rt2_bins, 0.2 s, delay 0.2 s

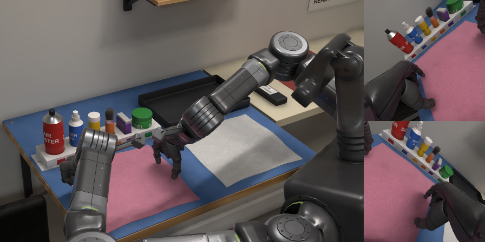R 526 19 23, 1 2 -100, 96 -28 0, 37, tips 15 12 124, 15 83 125, 6 44 74, -10 40 66, -21 39 59. L 593 216 22, -1 -1 -100, -93 36 1, 42, tips 15 -7 125, 15 -85 126, 6 -44 74, -10 -40 65, -22 -39 59. Base. Camera -199 911 880, 52 -67 -53, -77 -64 5

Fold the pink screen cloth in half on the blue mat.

0 128 128 127 128 128 128 147 128 128 128 128 128 128 128 128 128 128 128 128 128 128 128 128 128 127 128 128 128 145 128 128 128 128 128 128 128 128 128 128 128 128 128 128 128 128 128 128
